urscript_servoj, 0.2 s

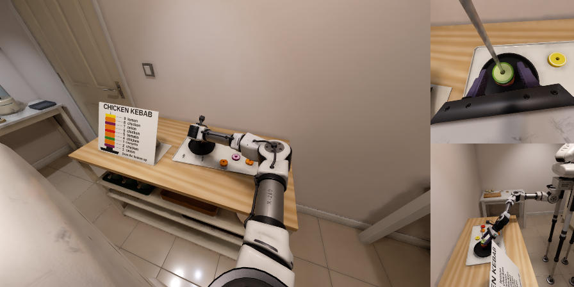R joints -2 94 -102 83 46 -56 -104, 820 478 96, 68 38 -63, 49 -87 0, 63. Torso joints 625. Base. Camera 244 43 608, 67 39 -63, 50 -86 0
servoj([-0.0325, 1.6473, -1.7826, 1.4555, 0.7970, -0.9772, -1.8158])
rq_move(109)
set_torso([0.625])
set_base([0.000, 0.000, 0.0000])

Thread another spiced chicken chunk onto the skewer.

servoj([-0.0244, 1.6528, -1.7796, 1.4746, 0.7967, -0.9861, -1.8095])
